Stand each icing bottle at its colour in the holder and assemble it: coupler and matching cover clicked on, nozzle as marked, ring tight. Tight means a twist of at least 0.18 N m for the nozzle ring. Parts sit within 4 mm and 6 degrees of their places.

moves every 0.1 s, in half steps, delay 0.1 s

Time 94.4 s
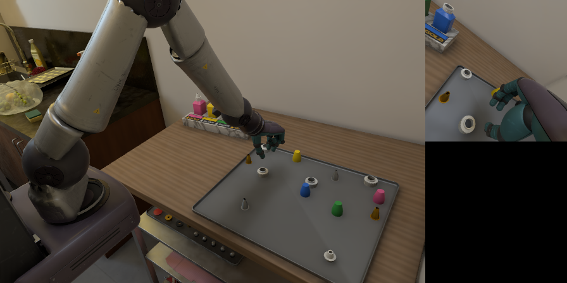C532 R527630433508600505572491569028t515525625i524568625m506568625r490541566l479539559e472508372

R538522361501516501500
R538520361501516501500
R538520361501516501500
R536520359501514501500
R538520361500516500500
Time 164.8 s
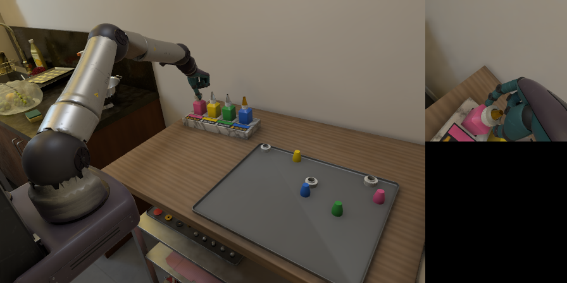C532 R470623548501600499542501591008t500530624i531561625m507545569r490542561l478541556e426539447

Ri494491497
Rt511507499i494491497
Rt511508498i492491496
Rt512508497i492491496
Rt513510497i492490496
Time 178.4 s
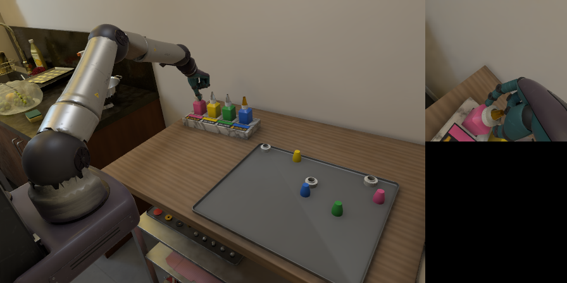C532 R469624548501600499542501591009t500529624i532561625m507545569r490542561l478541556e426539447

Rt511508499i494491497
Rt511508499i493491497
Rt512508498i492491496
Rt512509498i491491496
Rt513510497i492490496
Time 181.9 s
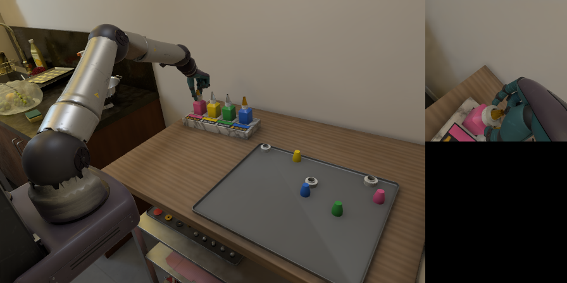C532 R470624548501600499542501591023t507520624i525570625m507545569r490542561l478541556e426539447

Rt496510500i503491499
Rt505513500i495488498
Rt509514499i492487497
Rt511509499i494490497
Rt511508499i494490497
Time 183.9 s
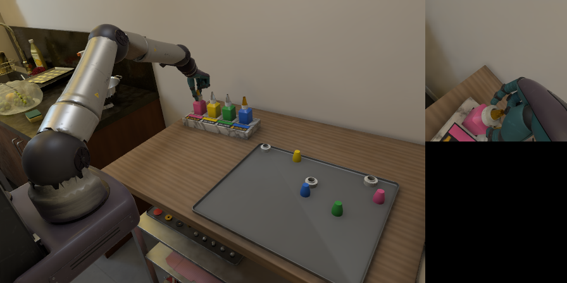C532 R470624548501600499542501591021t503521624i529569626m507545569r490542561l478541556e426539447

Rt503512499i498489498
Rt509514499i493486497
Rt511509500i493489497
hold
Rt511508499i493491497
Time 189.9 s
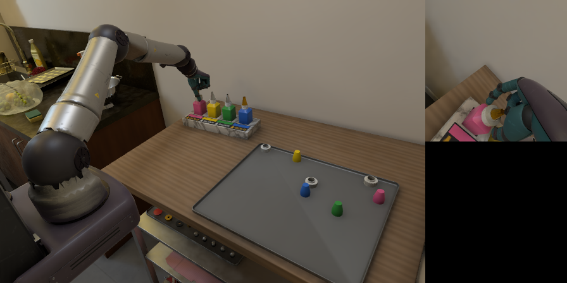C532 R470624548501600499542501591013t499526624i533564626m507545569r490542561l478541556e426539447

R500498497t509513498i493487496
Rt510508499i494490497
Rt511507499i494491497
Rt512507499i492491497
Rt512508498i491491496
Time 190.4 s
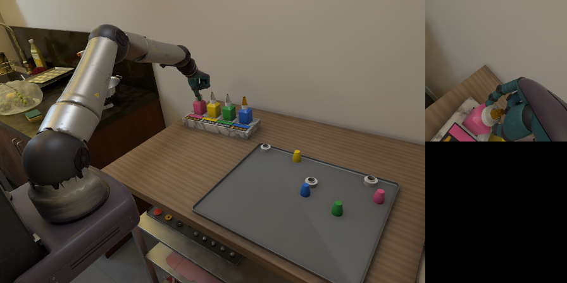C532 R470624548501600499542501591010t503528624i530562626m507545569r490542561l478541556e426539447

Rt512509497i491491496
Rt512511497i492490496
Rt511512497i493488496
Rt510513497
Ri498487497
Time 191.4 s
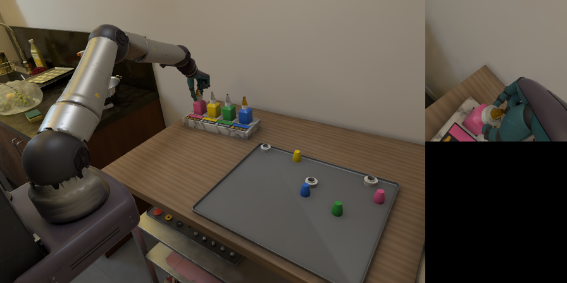C532 R470624548501600499542501591024t517519624i515571626m507545569r490542561l478541556e426540447

Rt482507500i517494500
Rt487508500i512492500
Rt497510500i503491499
Rt505512499i495488497
Rt509513499i492487497
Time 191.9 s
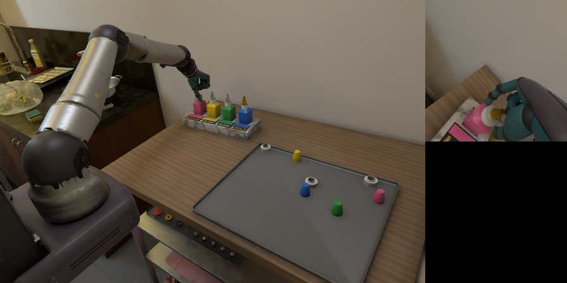C532 R470624548501600499542501591010t499528624i533562625m507545569r490542561l478541556e426540447

Rt510508499i493490497
Rt511507500
Rt511508499i493491496
Rt511508498i493491496
Rt512509497i492490496
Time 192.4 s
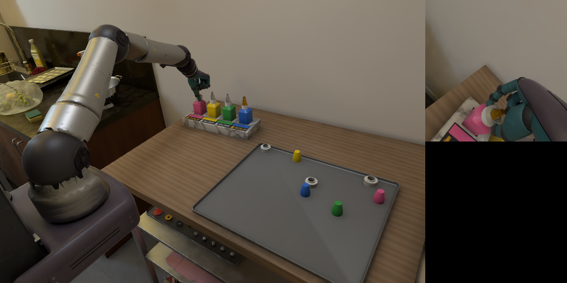C532 R470624548501600499542501591012t504527625i528563626m507545569r490542561l478541556e426540447

Rt512510497i492490496
Rt512511497i493489496
Rt510513497i494488496
Rt508513497
Rt502499500i497501500
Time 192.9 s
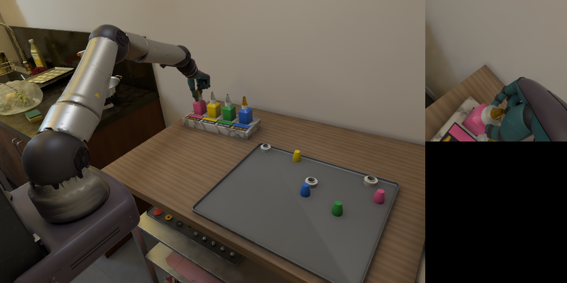C532 R470625548501600499542501591017t515523625i516567625m507545569r490542561l478541556e426540447

Rt500496499i499504500
Rt499496499i500505500
R500498497t495497500i505503500
Rt488500500i511500500
Rt484505500i516495500
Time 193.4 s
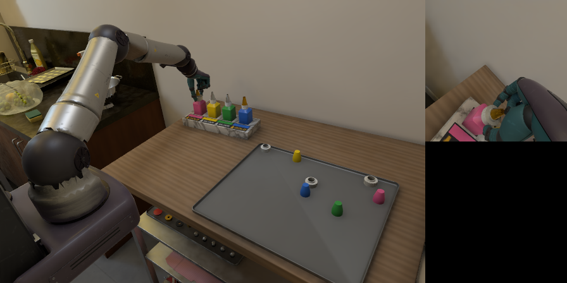C532 R470624548501600499542501591024t514519624i518572625m507545569r490542561l478541556e426540447

Rt485508500i514493500
Rt494509500i507492499
Rt502511500i498489499
Rt509513499i493487497
Rt511509500
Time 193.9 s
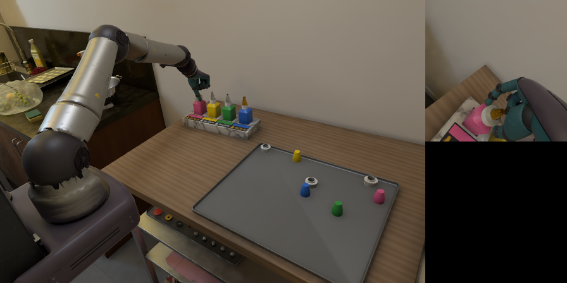C532 R470625548501600499542501591009t500529624i532562625m507545569r490542561l478541556e426540447

Ri494490497
hold
Ri494490497
Rt509509499
hold
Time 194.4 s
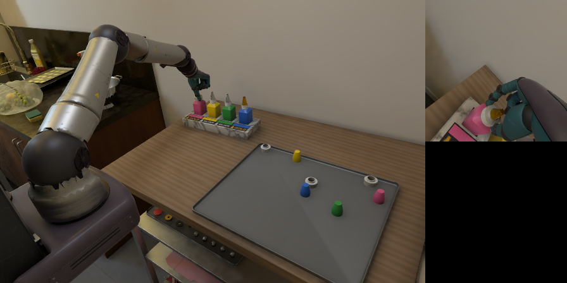C532 R470624548501600499542501591011t502528625i530563626m507545569r490542561l478541556e426540447

hold
Rt509509498i494490496
hold
Rt506512498i495488496
Rt503507499i499493498
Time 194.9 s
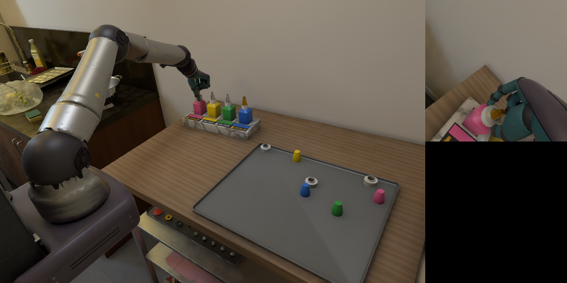C532 R470625548501600499542501591012t503527624i527564625m507545569r490542561l478541556e426540447

Rt499500500i503500500
Rt497496500i503503500
Rt500495500i499505500
Rt506494500i494506500
Rt512494500i489505500
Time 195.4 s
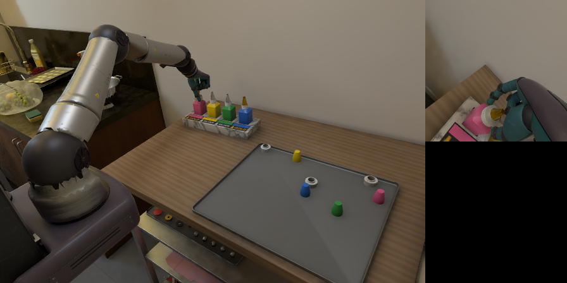C532 R470625548501600499542501591019t503522624i528569625m507545569r490542561l478541556e426540447

Rt513496500i488503500
Rt499501500i501500500
Rt501501500i497502500m500499504r500500502l500500501
Rt502501500i496502500l501498503
Rt505498500i494504500m500499505r500500502
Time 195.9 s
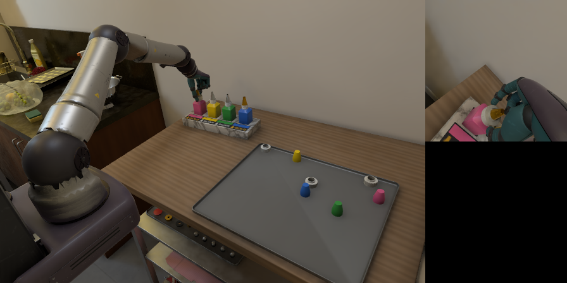C532 R470625548501600499542501591023t512520624i518573626m507544572r490542563l478540557e426540447

Rt503495500i497505500r500500502l501499503
R500496497t501496500m499500503
R500494497r500499501
R500492497r500499501
R500472497m500500499
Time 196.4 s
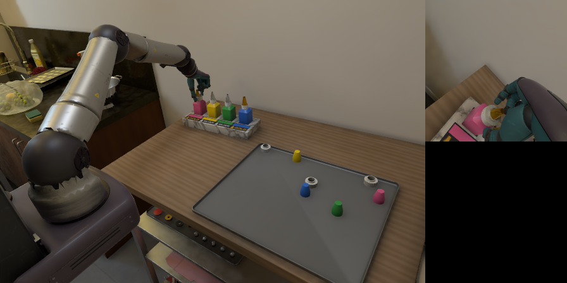C532 R470624548501600499542501591029t515516624i515578626m506543576r490541565l479539560e426539447

R499444496
R501412493501512499500
R507390487501526499500
R525398466500538500500
R549424439500546500500
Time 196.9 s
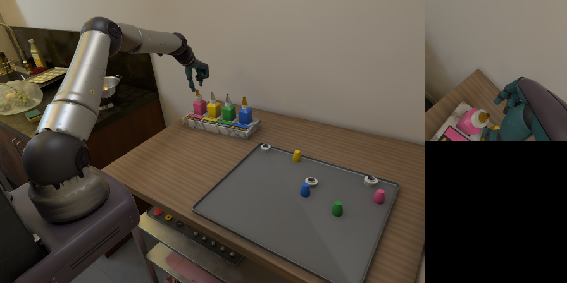C532 R471609546502600499552500586030t515516624i515578626m506543575r490541565l479539560e422532444

R568464416500548500500
R579498401501550499500e469474486
R582522398501550499500e473488493
R583536397500550500500e479498499
R583540397500550500500e486506506
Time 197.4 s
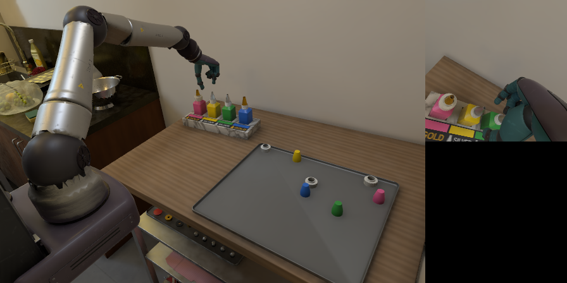C532 R485608528501600499578500563030t515516624i515578626m506543575r490541565l479539560e416527441

R583542397500548500500e492512509
R582542396501548499500
R582542396501548499500
R582542396500550500500
R582542398500550500500
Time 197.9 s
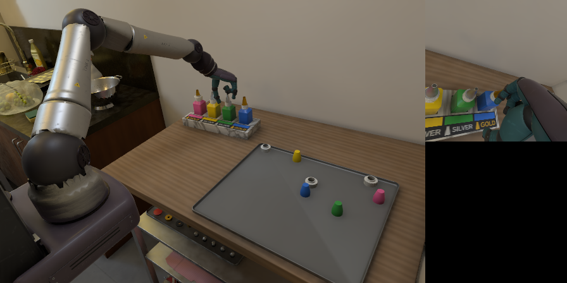C532 R502616508501600500594499533030t515516624i515578626m506543575r490541565l479539560e415529443

R582542398500550500500
R582542398501550499500
R582544396500550500500
R581546397500548500500
R578556403500548500500
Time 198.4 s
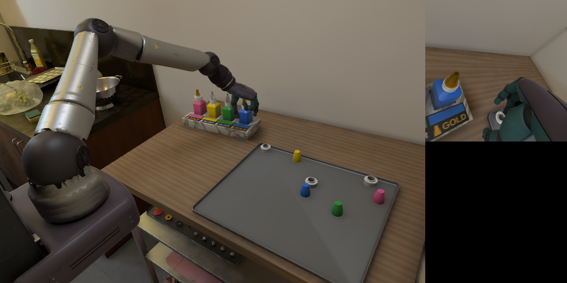C532 R519626488500600500600500499030t515516624i515578626m506543575r490541565l479539560e420536446

R572568411501548499500
R558578428501540499500
R540582450501526499500
R521566470
R510540484
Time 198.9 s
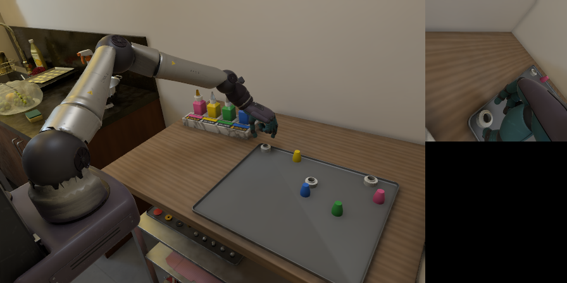C532 R529640475501600500597499475030t515516624i515578626m506543575r490541565l479539560e428549450

hold
hold
hold
hold
R500510494t500503500i500497500
R500522494500500503500t500505500i500494500
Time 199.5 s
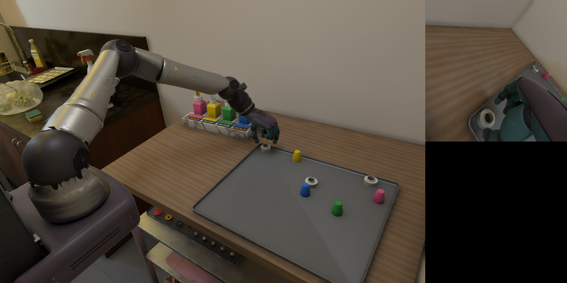C532 R530643475501600500597499475030t515516624i515578626m506543575r490541565l479539560e428550450

R498530493t500505500
R501530496t500504500i500494500
R500522497t500504500i500494500
R500514497t500504500i500494500
R500508497t500504500i500494500
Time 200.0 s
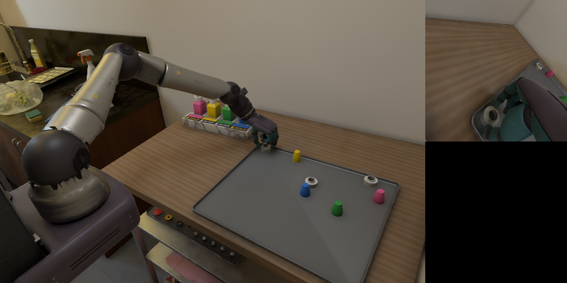C532 R530648474500600500597500475019t515522624i515570626m506543574r490541565l479539560e430553451

Ri500495499
Rt501508498i501490497m500500498r500500498l500500498
Rt502514497i502485496m500500497r500500497l501500497
Ri502486496m500500497
R500500497t502515496i502485496m500500497r500500497l501501497
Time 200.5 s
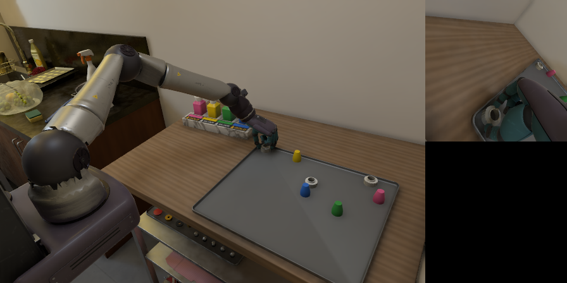C532 R530649474500600500597500475017t515523624i515567625m506543572r490541563l479539558e430553451

R500496497m500500497r500500497
R499476499m500500497l500500498
R494452503500498500500t501515497m500500497r500501497l500500498e486478497
R483432520501484499500
R471424539500468500500m500500497r500501497l500501498
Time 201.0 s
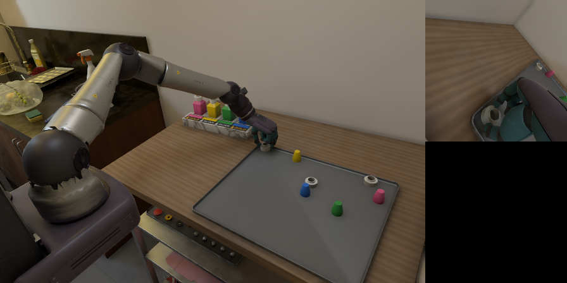C532 R529645475500600500597500475017t516524624i516567625m506543568r490541559l479540554e428550450

R457424559500458500500
R450432569500452500500m500500497r500501498l500501498
R444438577500450500500
R442444580500450500500
R442444580500450500500m500501499r499501499l500501499
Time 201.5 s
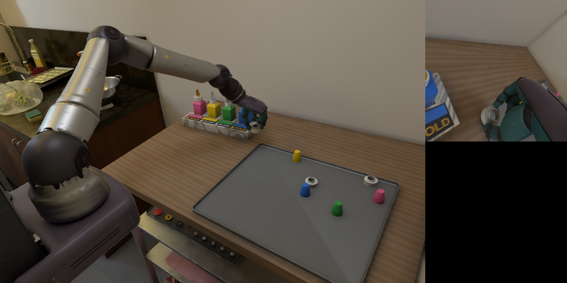C532 R520631488500600500600500505017t516524624i515567625m506543564r490542557l478541552e423537446

R440446581500450500500
R440446581500450500500
R440446581501450501500
R440446581501450501500
R440446581503450500500
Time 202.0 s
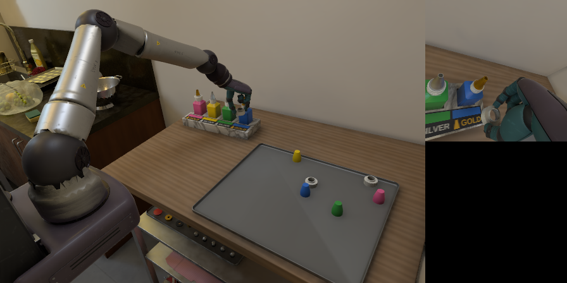C532 R508620505500600500592500539017t516524624i515567625m506544563r489543556l478542551e423527441

R440446581501450499500
R440444581501450499500
R440446581501450501500
R440448581501450501500
R440458581501450501500
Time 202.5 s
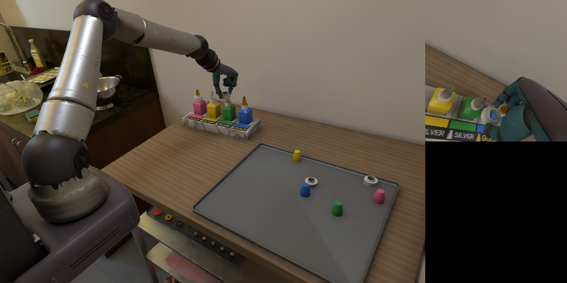C532 R496610522500600500573500568017t516524624i515567625m506544563r489543556l478542551e428522437

R440474581501452501500
R450506569501462501500
R464534549501474501500
R479536527
hold
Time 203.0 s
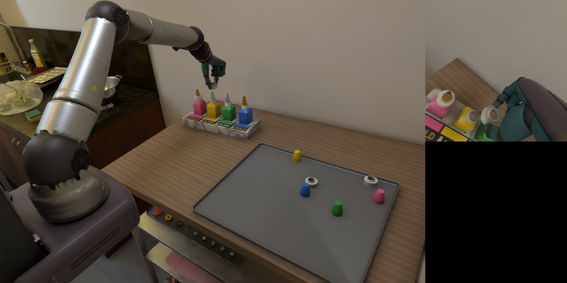C532 R486610536500600499552501585017t516524624i515567625m506544563r489543556l478542551e433527439

R497508500
hold
Rt500515496m500501499
hold
R500500497
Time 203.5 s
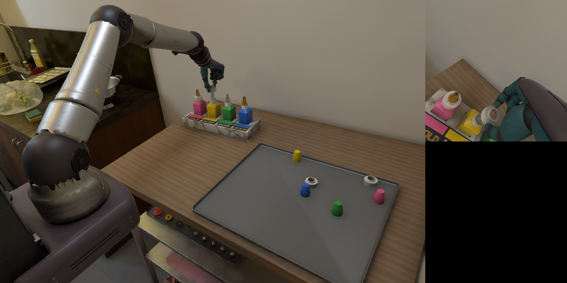C532 R485612537499600500551500586018t515524624i515567625m506545563r489543556l478542551e433528439

R499510499499498499500
R500522500497498497500
R499532501
R500538500
R500538497
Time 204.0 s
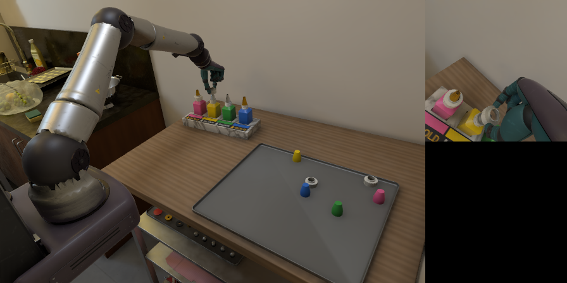C532 R485615537500600499550501587018t515524624i515567625m506545562r489543556l478542551e433531441

R500534497
R501528496
R500522497
R500514497
hold
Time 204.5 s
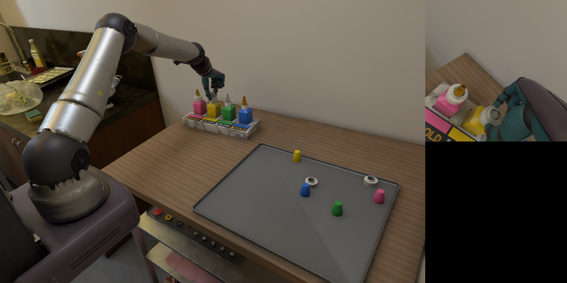C532 R485622538501600499550501587018t515524624i515567625m506545562r489543556l478542551e434533442

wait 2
Rt501511498i501489498m500500501
Rt500500499i500500499m500500502r500499501l500500501
Rt500495500i501505500r500499502l500499502
Rt496496500i505504500m500500503r500499503
Rt489500500i510501500l501499502
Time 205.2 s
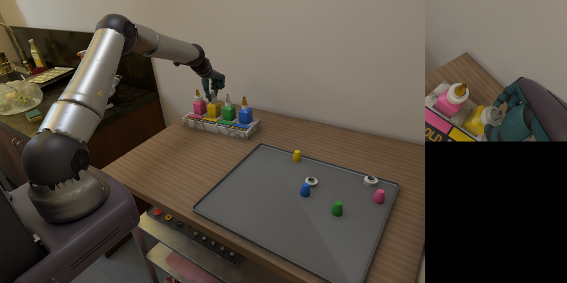C532 R485623538501600499550501587022t515521624i516570625m506545564r490542557l478541552e434534442

Rt484505500i514495500r500500502l501500502
Rt485508500i514493500m500500502r500500502
Rt493509500i507492500
Rt503511500i499490499l500500501
Rt509513499i493487497r500500501
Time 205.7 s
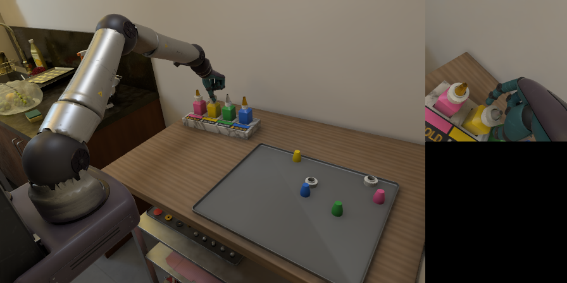C532 R485623537501600499550501587011t497528624i533563625m506545567r490542560l478541555e434534442

Rt511509500i493489497m500500501
Rt511508500
Rt511508499i493491497
Rt511508498i493491496
Rt512509498i492491496
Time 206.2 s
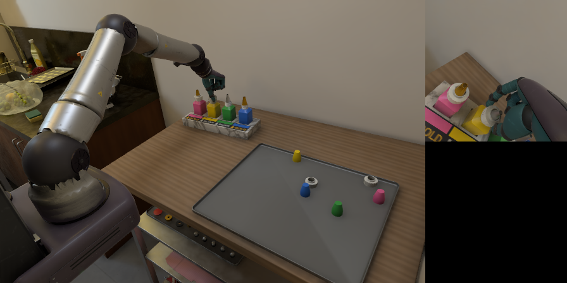C532 R485623538501600499550501587011t502528625i529563626m506545568r490542561l478541555e434533442

Rt513510497i492490496l501500501
Rt513511497i492490496r500500501
Rt512513496i493489496
Rt510514497i496488497
Rt505501499i497500500
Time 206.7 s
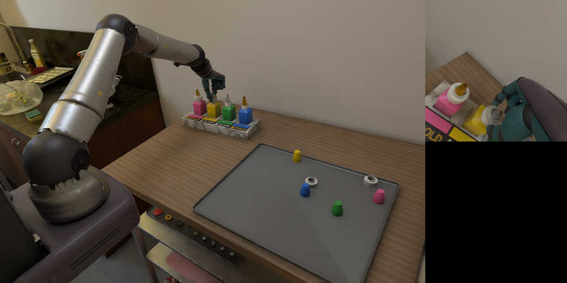C532 R485623537501600499550501587018t513523624i516567625m506545568r490542562l478541556e434534442

Rt502498499i498502500
Rt501496500i499504500
Rt498497500i501503500
Rt492499500i508501500
Rt484503500i514497500
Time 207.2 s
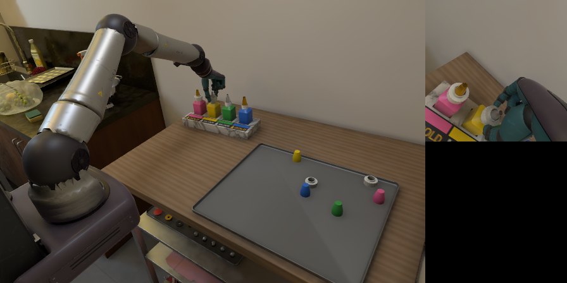C532 R485623538501600499550501587024t515519624i515572626m506545568r490542562l478541556e434533442

Rt483507500i517493500m500500501
Rt488509500i511492500
Rt498511500i502490499
Rt507513499i495488497
Rt510513499i493487496
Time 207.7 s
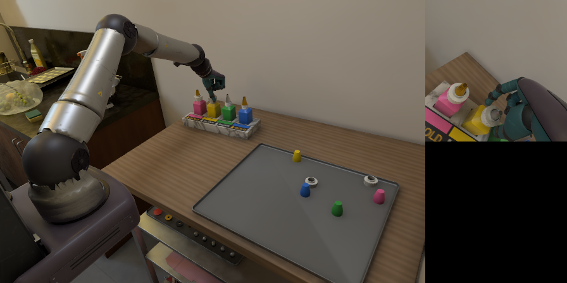C532 R485623538501600499550501587009t498530624i532561626m506545569r490542562l478541556e434534442

Rt511508500i494490497
Rt511507499i493491497
Rt511507499i492491497
Rt512508498i492491496
Rt513509498i492491496
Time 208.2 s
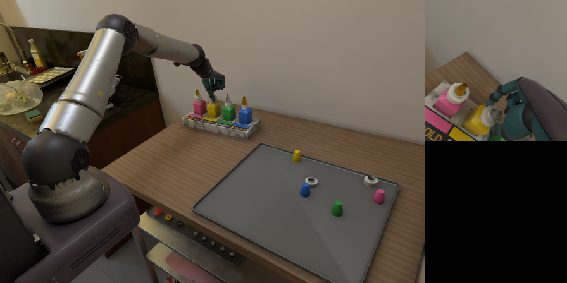C532 R485623538501600499550501587012t502527625i527563626m506545569r490542562l478541556e434534442

Rt513510497i492490496
Rt513512496i493489496
Rt511513496i495488496
Rt509514497i498488497
Rt503500500i498502500
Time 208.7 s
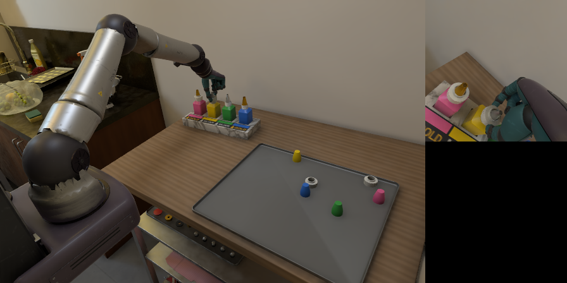C532 R485623537501600499550501587018t515523624i516567625m506545569r490542562l478541556e434534442

Rt501497500i499505500
Rt500496500
R500498497t494497500i504502500
Rt487501500i512499500
Rt482506500i516494500
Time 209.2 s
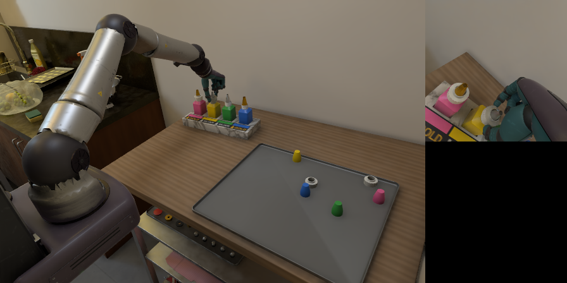C532 R485623538501600499550501587024t513519625i517571626m506545569r490542562l478541556e434534442

Rt485508500i515493500
Rt494510499i506491499
Rt504512499i498489498
Rt510514499i493487497
Rt511508500i493490498
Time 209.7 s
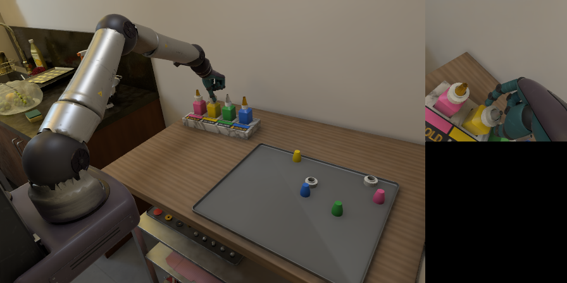C532 R485623537501600499550501587008t499531624i532561625m506545569r490542562l478541556e434534442

hold
Rt511507499i493491497
Rt512508498i493491496
Rt513509498i492491496
Rt513510497i492491496
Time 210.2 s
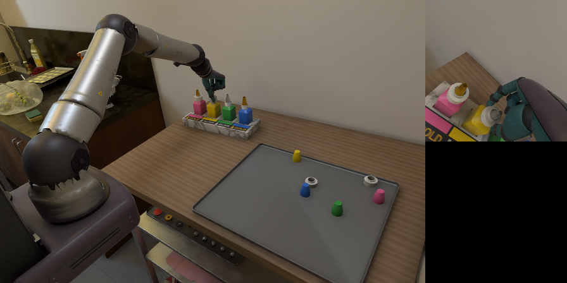C532 R485623538501600499550501587013t504527625i527564626m506545569r490542562l478541556e434534442

Rt512511497i492490496
R500498497499502499500t512512496i494488496
hold
Rt504500500i497501500
R500498497500500500500t501498500i498504500
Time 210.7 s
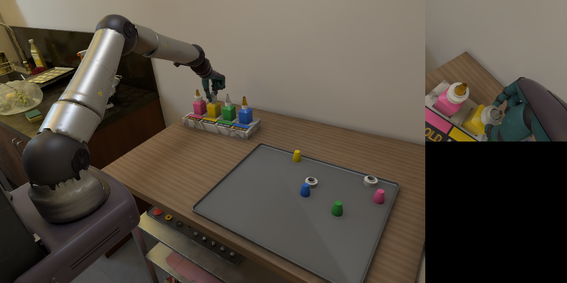C532 R485623538501600498551501586018t516523624i516567625m506545569r490542562l478541556e433534443

Rt501496500i499505500
Rt498497500i502503500
Rt490499500i509500500
Rt483504500i515496500
Rt483508500i516493500
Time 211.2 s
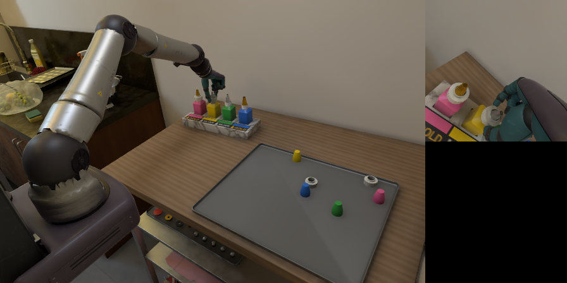C532 R485623538501600498550501586024t510519625i521571626m506545569r490542562l478541556e433534443

Rt490509500i509492500
Rt500511500i500490499
Rt508513499i494487497
Rt510513498i493487496
Rt511508499i494490497
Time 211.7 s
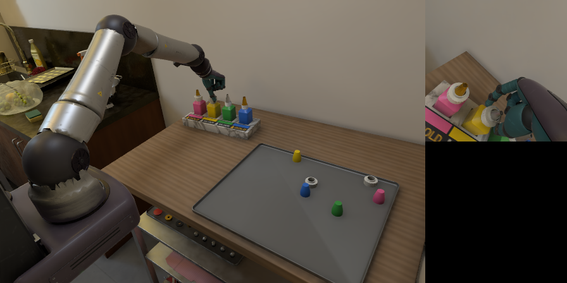C532 R485623538501600498550501586008t498530624i531561625m506545569r490542562l478541556e433534443

Rt511507499i493491497
Rt512507499i492491497
Rt512508498i492491496
Rt513510498i492490496
Rt513511497i493490496
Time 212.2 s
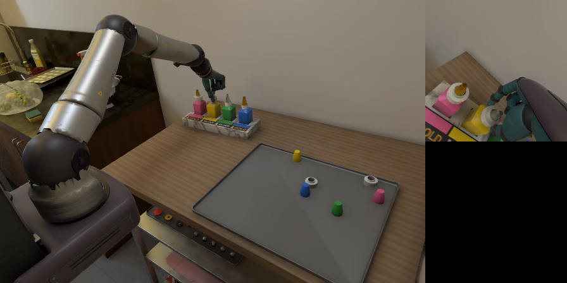C532 R485623538501600498550501586014t505526625i525565626m506545569r490542562l478541556e433534443

Rt512512496i493489496
Rt510513496
Rt508514497i498487497
Rt502499500i498502500
Rt501496500i499505500
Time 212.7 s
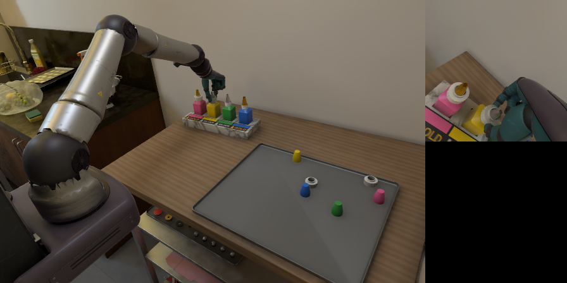C532 R485623538501600498550501586018t517523624i515567626m506545569r490542562l478541556e433534443

Rt498496500
Rt492498500i506502500
Rt485502500i513498500
Rt482506500i517494500
Rt487508500i512492500
